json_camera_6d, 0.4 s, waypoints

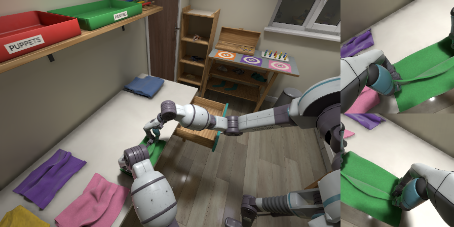R -100 164 993, 10 84 53, -90 -15 41, 0, tips 20 44 154, 31 63 154, 6 63 153. L -187 297 849, 20 71 68, 90 14 -41, 2, tips 20 -49 153, 31 -65 156, 6 -79 151. Base. Camera 1649, 4 -73 -68
{"right": {"position": [-0.100, 0.164, 0.993], "rotation": [-0.420, 0.523, -0.742, -0.902, -0.147, 0.407], "gripper": 0.000, "thumb": [0.020, 0.044, 0.154], "index": [0.031, 0.063, 0.154], "middle": [0.006, 0.063, 0.153]}, "left": {"position": [-0.187, 0.297, 0.849], "rotation": [0.387, -0.693, 0.608, 0.901, 0.142, -0.411], "gripper": 0.002, "thumb": [0.020, -0.049, 0.153], "index": [0.031, -0.065, 0.156], "middle": [0.006, -0.079, 0.151]}, "base": [0.000, 0.000, 0.000]}

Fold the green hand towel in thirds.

{"right": {"position": [-0.114, 0.160, 1.000], "rotation": [-0.426, 0.523, -0.739, -0.890, -0.096, 0.445], "gripper": 0.000, "thumb": [0.026, 0.085, 0.135], "index": [0.028, 0.039, 0.143], "middle": [0.006, 0.052, 0.147]}, "left": {"position": [-0.202, 0.294, 0.853], "rotation": [0.381, -0.697, 0.607, 0.890, 0.100, -0.444], "gripper": 0.000, "thumb": [0.026, -0.086, 0.135], "index": [0.027, -0.036, 0.142], "middle": [0.006, -0.079, 0.150]}, "base": [0.000, 0.000, 0.000]}
